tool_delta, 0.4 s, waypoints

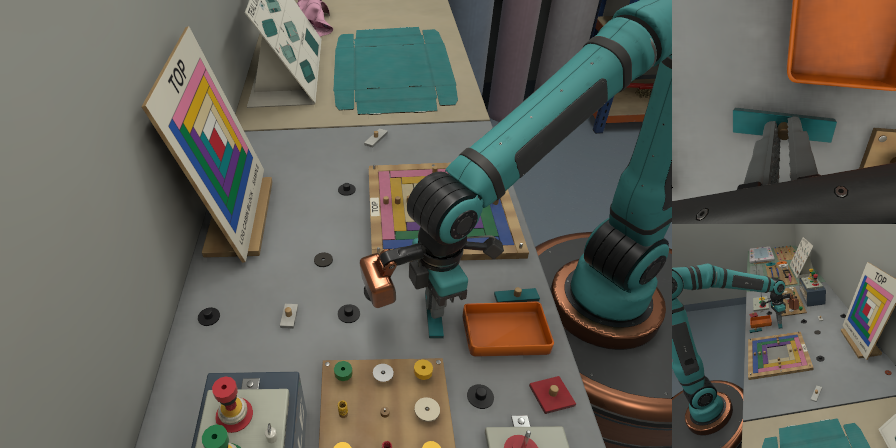R 123 742 600, 0 100 0, 29 0 -96, 10. Camera 767, -4 67 74, 100 6 0

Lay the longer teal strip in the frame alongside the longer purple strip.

R533451439500500500490
